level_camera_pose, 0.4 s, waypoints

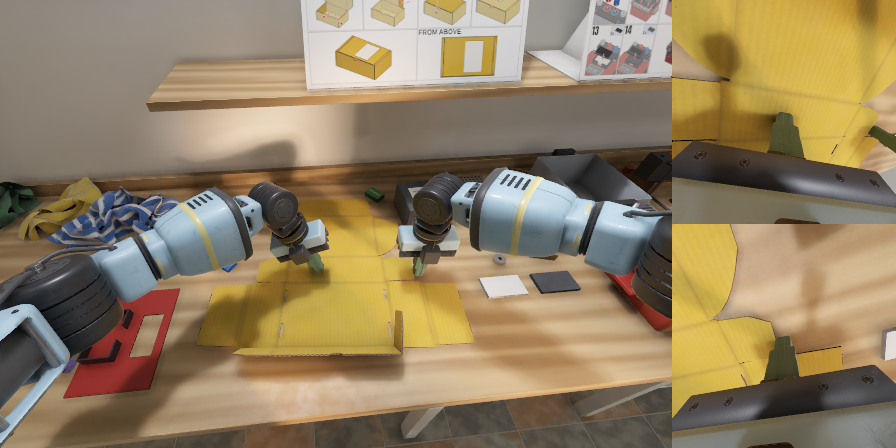R 184 552 399, 2 100 0, 100 -2 1, 0. L -40 555 410, 36 93 3, 93 -36 4, 0. Base. Head 0 46. Camera 570, 0 71 70, 100 0 0
R546638350502600500600498501000 L490639352536593503593464504000 B500500500 E500500

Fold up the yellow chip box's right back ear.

R543632350501600499600499501000 L490643351534594501594466505000
